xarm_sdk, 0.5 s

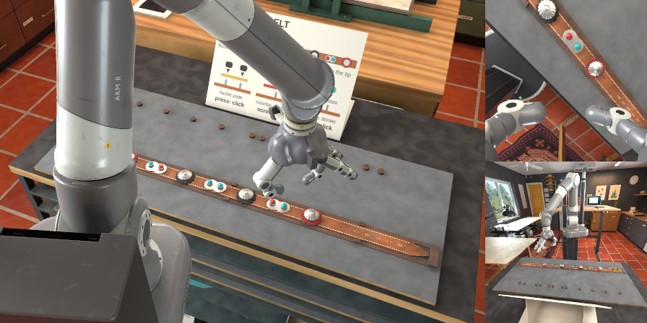R 323 -293 185, 1 -1 -100, 47 -88 2, 45, tips 0 -35 158, 30 125 157, 0 33 160, -30 124 157. Base. Camera -344 -231 958, 69 5 -73, 7 -100 1
arm.set_servo_cartesian([322.6, -293.0, 185.2, 179.0, -0.4, 27.8])
arm.set_gripper_position(249)
arm.move_thumb(0.0, -35.1, 157.9)
arm.move_index(30.3, 124.6, 157.1)
arm.move_middle(0.0, 32.9, 160.4)
arm.move_ring(-30.3, 124.4, 157.1)
base.move(0.0, 0.0, 0.0)

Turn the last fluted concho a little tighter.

arm.set_servo_cartesian([309.4, -277.7, 216.9, 179.8, 0.1, 27.8])
arm.set_gripper_position(250)
arm.move_thumb(0.0, -35.0, 158.0)
arm.move_index(30.3, 124.3, 157.4)
arm.move_middle(0.0, 32.2, 160.7)
arm.move_ring(-30.3, 123.8, 157.6)
